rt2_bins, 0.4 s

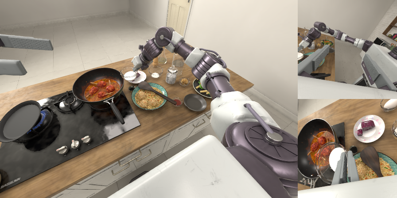R 693 -236 1050, 52 30 -80, 17 -95 -24, 5. L 409 65 1381, -28 -94 -19, -96 26 14, 104. Camera 124 -37 1493, 56 -30 -78, -47 -88 0

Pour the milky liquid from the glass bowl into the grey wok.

0 174 177 139 128 128 113 253 128 129 128 128 128 128 0
